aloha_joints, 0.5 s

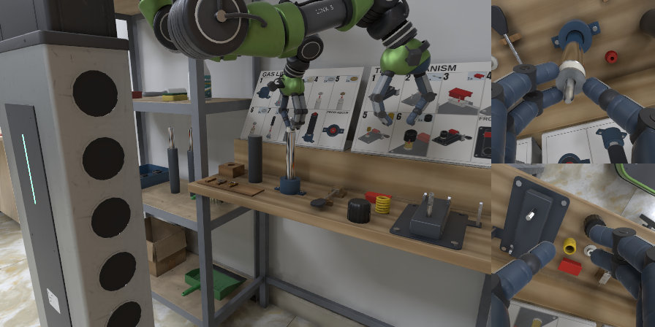R joints 25 -15 121 -23 -74 -145, 372 -401 264, 0 0 -100, -50 86 0, 30, tips 0 -24 145, 12 23 147, -12 23 147. L joints -42 23 69 -37 -103 -76, 497 -72 215, -1 -3 -100, 40 92 -3, 17, tips 0 17 145, 12 -20 147, -12 -15 146. Torso joints 817. Base. Camera -339 -568 337, 75 61 -24, 63 -78 -1
[-0.732, 0.396, 1.208, -0.644, -1.790, -1.330, 0.14, 0.000, 0.017, 0.145, 0.012, -0.020, 0.147, -0.012, -0.015, 0.146, 0.431, -0.254, 2.115, -0.397, -1.283, -2.530, 0.23, 0.000, -0.024, 0.145, 0.012, 0.023, 0.147, -0.012, 0.023, 0.147, 0.817, 0.000, 0.000, 0.000]

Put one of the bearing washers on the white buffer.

[-0.754, 0.300, 1.378, -0.645, -1.929, -1.277, 0.25, 0.000, 0.023, 0.145, 0.012, -0.024, 0.146, -0.012, -0.022, 0.146, 0.431, -0.256, 2.117, -0.398, -1.284, -2.529, 0.24, 0.000, -0.024, 0.145, 0.012, 0.023, 0.147, -0.012, 0.023, 0.147, 0.817, 0.000, 0.000, 0.000]
